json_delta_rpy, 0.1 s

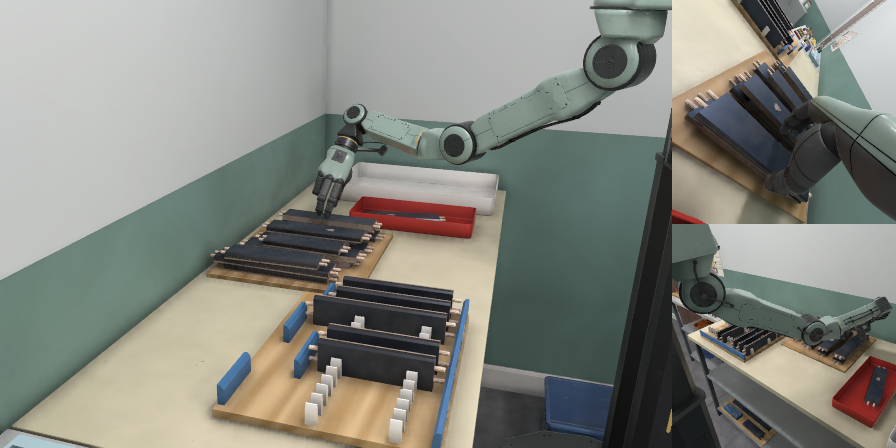R 724 -226 910, 26 -2 -97, 12 99 2, 75, tips 19 9 148, 30 103 150, 8 103 150, -13 49 80. Base. Camera 416 1432 1443, 16 -93 -33, -98 -18 2

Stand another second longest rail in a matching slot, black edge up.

{"arm": {"position": {"x": -0.2, "y": -1.0, "z": -0.1}}}
